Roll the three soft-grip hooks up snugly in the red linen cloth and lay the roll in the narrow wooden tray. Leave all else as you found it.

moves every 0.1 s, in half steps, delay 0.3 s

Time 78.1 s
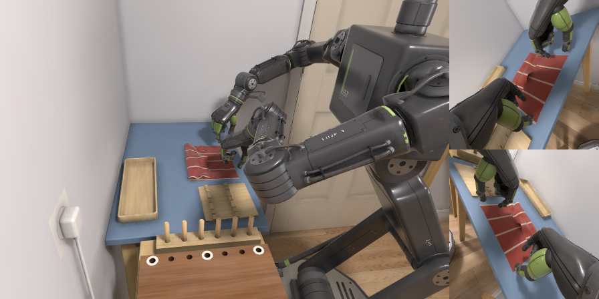C531 R505632489500600500425500434018t515524625i515570625m506543574r490540566l479539559e583561545 L514633448500600500592500462019t515477625i515430625m507456574r490460566l478461559e525582361

Re516538487
Re516544483
Re516550478
Re512540480
hold
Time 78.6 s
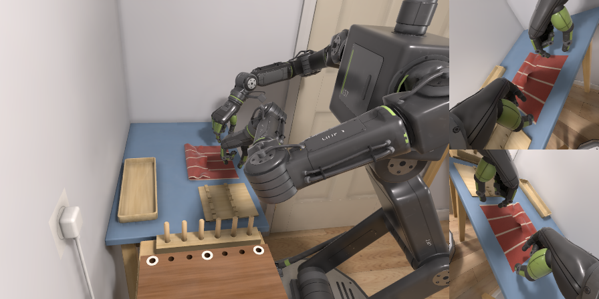C531 R505632489501600500425500434018t515524625i515570625m506543574r490540566l479539559e587571543 L514633448500600500592500462019t515477625i515430625m507456574r490460566l478461559e525582361

hold
hold
R492510497 L496512493
R484524499501498502500 L491526491
R487530497 L493532490
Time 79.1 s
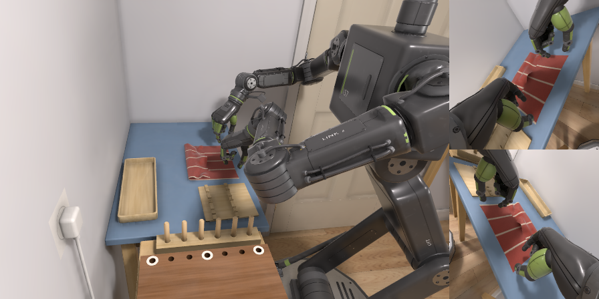C531 R505632489501600500425500434018t515524625i515570625m506543574r490540566l479539559e589578539 L514633448500600500592500462019t515477625i515430625m507456574r490460566l478461559e525582361

R495528498 L497528495
R501524497 L501522497
R502518499 L502516499
hold
L504506498
